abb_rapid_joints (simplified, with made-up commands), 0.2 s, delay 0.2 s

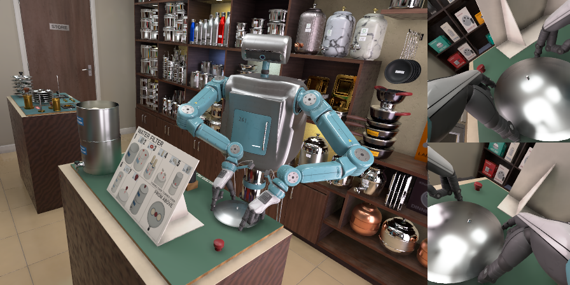R joints 75 1 -111 94 -152 79 -52, 424 77 23, 5 23 -97, 98 -22 0, 72, tips 14 -12 122, 15 106 123, 6 44 74. L joints 31 55 -51 108 -139 47 -139, 458 225 23, -4 -20 -98, -98 21 0, 73, tips 14 14 122, 15 -106 124, 6 -44 75. Torso joints 379. Base. Camera 1261 589 632, -77 -54 -34, -59 80 7
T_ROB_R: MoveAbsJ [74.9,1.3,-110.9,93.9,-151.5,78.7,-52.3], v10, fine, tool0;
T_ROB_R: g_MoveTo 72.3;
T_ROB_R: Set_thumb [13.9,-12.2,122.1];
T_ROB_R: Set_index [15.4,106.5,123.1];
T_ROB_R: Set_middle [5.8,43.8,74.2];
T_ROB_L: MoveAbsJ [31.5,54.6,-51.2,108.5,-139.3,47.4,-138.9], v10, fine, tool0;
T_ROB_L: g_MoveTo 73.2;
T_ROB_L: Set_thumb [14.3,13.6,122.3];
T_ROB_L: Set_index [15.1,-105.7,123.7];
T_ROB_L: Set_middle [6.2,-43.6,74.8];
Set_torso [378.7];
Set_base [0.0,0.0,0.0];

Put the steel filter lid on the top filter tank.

T_ROB_R: MoveAbsJ [75.7,1.2,-110.3,94.7,-151.1,79.5,-52.3], v50, fine, tool0;
T_ROB_R: g_MoveTo 56.5;
T_ROB_R: Set_thumb [21.9,-7.7,123.1];
T_ROB_R: Set_index [17.4,99.4,124.9];
T_ROB_R: Set_middle [6.3,43.8,74.4];
T_ROB_L: MoveAbsJ [31.7,54.6,-50.4,109.8,-138.8,48.9,-138.6], v40, fine, tool0;
T_ROB_L: g_MoveTo 57.5;
T_ROB_L: Set_thumb [21.3,8.6,124.4];
T_ROB_L: Set_index [17.7,-104.1,124.4];
T_ROB_L: Set_middle [6.2,-43.6,74.6];
